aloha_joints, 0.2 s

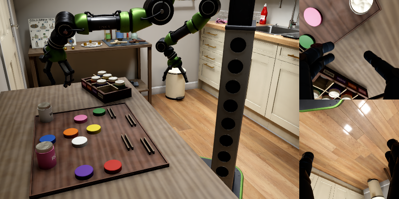R joints 3 -9 66 -9 -97 3, 246 -268 771, -2 -16 -99, 100 -1 -2, 126, tips 0 -75 146, 12 74 147, -12 74 147. L joints 33 12 77 25 -59 139, 530 465 959, -3 -1 -100, 100 -3 -3, 52, tips 0 35 145, 12 -34 146, -12 -34 146. Torso joints 845. Base. Camera -155 1281 1308, 32 -86 -39, -94 -35 0
[0.571, 0.212, 1.344, 0.428, -1.024, 2.420, 0.41, 0.000, 0.035, 0.145, 0.012, -0.034, 0.146, -0.012, -0.034, 0.146, 0.056, -0.164, 1.148, -0.150, -1.699, 0.050, 1.00, 0.000, -0.075, 0.146, 0.012, 0.074, 0.147, -0.012, 0.074, 0.147, 0.845, 0.000, 0.000, 0.000]

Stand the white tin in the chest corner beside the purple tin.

[0.636, 0.340, 1.127, 0.295, -0.847, 2.656, 0.42, 0.000, 0.035, 0.145, 0.012, -0.034, 0.146, -0.012, -0.034, 0.146, 0.056, -0.164, 1.148, -0.150, -1.699, 0.050, 1.00, 0.000, -0.075, 0.146, 0.012, 0.074, 0.147, -0.012, 0.074, 0.147, 0.845, 0.000, 0.000, 0.000]
